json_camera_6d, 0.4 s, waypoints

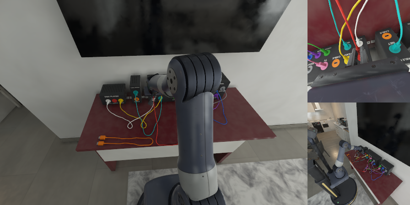R -3 -42 819, -4 26 97, -100 5 -5, 11. Base. Head -6 46. Camera 676, 0 -70 -72
{"arm": {"position": [-0.003, -0.042, 0.819], "rotation": [0.065, 0.965, -0.253, -0.997, 0.053, -0.053], "gripper": 0.011}, "base": [0.000, 0.000, 0.000], "head": [-0.099, 0.798]}

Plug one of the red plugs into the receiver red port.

{"arm": {"position": [-0.003, -0.052, 0.831], "rotation": [0.063, 0.966, -0.250, -0.997, 0.051, -0.054], "gripper": 0.000}, "base": [0.000, 0.000, 0.000], "head": [-0.092, 0.802]}
